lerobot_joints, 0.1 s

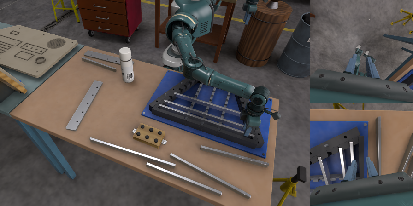R joints 93 61 -91 55 -93 87 -22, 529 -554 112, 7 -7 -100, 28 -96 9, 28. L joints 123 65 -102 129 112 -96 86, 325 246 209, 0 0 -100, 38 -92 0, 28. Torso joints 468. Base. Camera 421 -1234 936, -31 58 -75, 89 46 0
{"right_j1.pos": 92.8, "right_j2.pos": 60.6, "right_j3.pos": -91.4, "right_j4.pos": 55.0, "right_j5.pos": -93.3, "right_j6.pos": 87.5, "right_j7.pos": -21.9, "right_grip.pos": 25, "left_j1.pos": 123.1, "left_j2.pos": 65.4, "left_j3.pos": -101.9, "left_j4.pos": 129.0, "left_j5.pos": 112.2, "left_j6.pos": -96.1, "left_j7.pos": 85.7, "left_grip.pos": 26, "t1.pos": 468.4, "forward.pos": 0.0, "left.pos": 0.0, "turn_left.pos": 0.0}

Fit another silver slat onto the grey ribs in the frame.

{"right_j1.pos": 92.1, "right_j2.pos": 62.1, "right_j3.pos": -91.5, "right_j4.pos": 48.5, "right_j5.pos": -94.3, "right_j6.pos": 87.3, "right_j7.pos": -26.4, "right_grip.pos": 25, "left_j1.pos": 123.1, "left_j2.pos": 65.4, "left_j3.pos": -101.9, "left_j4.pos": 129.0, "left_j5.pos": 112.2, "left_j6.pos": -96.1, "left_j7.pos": 85.7, "left_grip.pos": 26, "t1.pos": 468.4, "forward.pos": -0.1, "left.pos": 0.0, "turn_left.pos": 0.0}
